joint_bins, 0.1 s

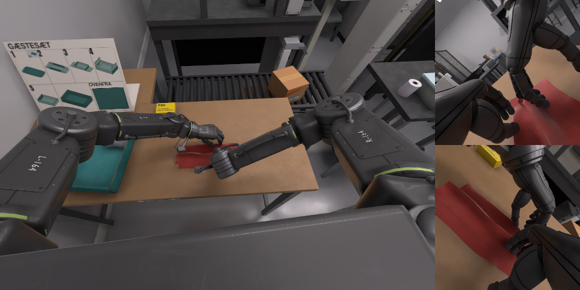R joints 66 24 -117 110 23 -76 113, 397 -45 830, -11 1 -99, 99 -7 -11, 56, tips 13 5 105, 18 73 105, 4 73 105, -11 74 102, -23 74 92. L joints 71 16 -121 65 0 29 65, 485 -47 837, -1 -34 -94, 1 94 -34, 12, tips 13 -27 104, 17 -52 105, 3 -52 105, -11 -52 102, -23 -53 92. Torso joints 818. Base. Head -7 60. Camera 121 -8 1471, 49 -6 -87, -12 -99 0

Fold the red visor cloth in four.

128 128 128 128 128 128 128 176 128 128 128 128 128 128 128 128 128 128 128 128 128 128 128 128 128 128 128 128 128 128 39 128 128 128 128 128 128 128 128 128 128 128 128 128 128 128 128 128 128 128 128 128
